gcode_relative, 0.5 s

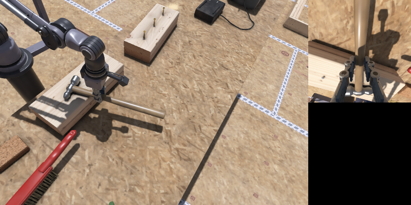R 446 124 98, -7 0 -100, 46 -89 -3, 21. Camera 808 -91 707, -28 46 -85, 75 65 11

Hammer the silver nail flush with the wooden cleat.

G91 G1 X0.3 Y0.0 Z-1.3 A0.0 B-0.3 C0.0 S36.4
